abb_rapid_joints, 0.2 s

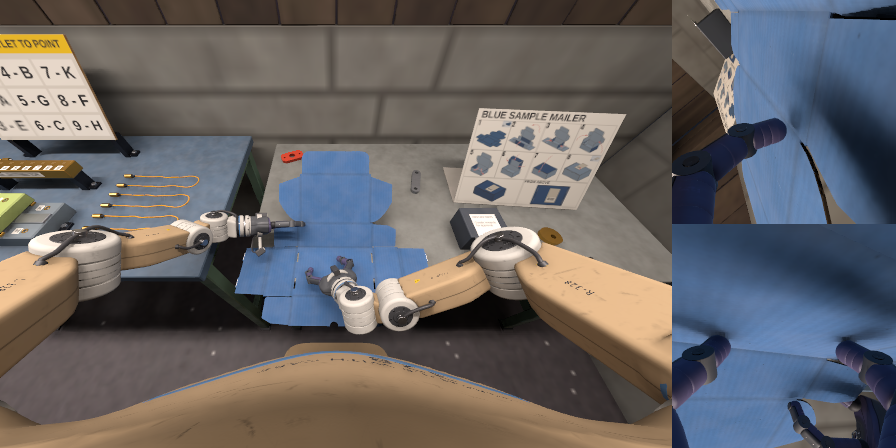R joints 54 5 -121 94 19 -70 -4, 369 30 816, 70 31 -65, -40 91 0, 73, tips 0 -45 146, 0 44 147. L joints 54 27 -104 49 12 47 28, 486 103 856, 24 -93 -28, 49 37 -79, 7, tips 0 18 144, 0 -6 140. Torso joints 553. Base. Head 0 54. Camera 89 1 1412, 58 0 -81, 0 -100 0
T_ROB_R: MoveAbsJ [54.1,5.3,-120.5,94.3,18.8,-69.9,-3.6], vmax, fine, tool0;
T_ROB_R: g_MoveTo 72.5;
T_ROB_R: Set_thumb [0.0,-45.1,146.1];
T_ROB_R: Set_index [0.0,44.0,146.6];
T_ROB_L: MoveAbsJ [54.2,27.4,-103.5,48.7,12.4,46.9,27.9], vmax, fine, tool0;
T_ROB_L: g_MoveTo 7.4;
T_ROB_L: Set_thumb [0.0,18.0,144.0];
T_ROB_L: Set_index [0.0,-6.0,140.5];
Set_torso [552.6];
Set_base [0.0,0.0,0.0];
Set_head [-0.1,54.3];

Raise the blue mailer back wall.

T_ROB_R: MoveAbsJ [53.0,5.4,-119.8,92.6,17.5,-68.5,-3.6], vmax, fine, tool0;
T_ROB_R: g_MoveTo 73.1;
T_ROB_R: Set_thumb [0.0,-45.2,146.2];
T_ROB_R: Set_index [0.0,44.4,147.9];
T_ROB_L: MoveAbsJ [57.8,27.1,-109.2,48.1,13.5,49.8,20.1], vmax, fine, tool0;
T_ROB_L: g_MoveTo 26.1;
T_ROB_L: Set_thumb [0.0,21.9,146.5];
T_ROB_L: Set_index [0.0,-21.4,146.7];
